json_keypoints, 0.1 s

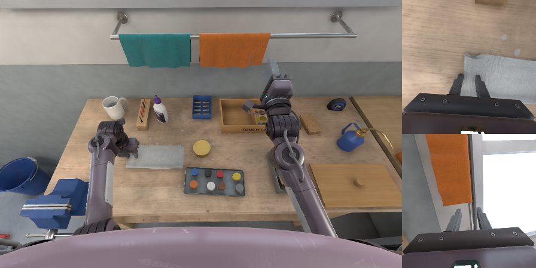R 610 -213 394, 98 1 17, -17 0 98, 35. L 500 312 13, 3 -4 -100, 1 -100 4, 29. Base. Head 0 56. Camera 125 0 748, 56 0 -83, 0 -100 0
{"right": {"points": [491.8, -213.7, 373.0, 614.8, -212.9, 366.6, 605.1, -213.0, 421.2]}, "left": {"points": [496.1, 316.9, 133.0, 500.1, 287.8, 14.1, 499.5, 336.5, 12.2]}, "base": [0.0, 0.0, 0.000], "head": [-0.001, 0.978]}

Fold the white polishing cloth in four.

{"right": {"points": [492.3, -213.7, 372.8, 615.3, -213.0, 366.4, 605.6, -213.0, 421.0]}, "left": {"points": [495.1, 315.4, 130.1, 499.7, 287.7, 11.4, 499.6, 331.4, 9.3]}, "base": [-0.1, -0.2, -0.001]}
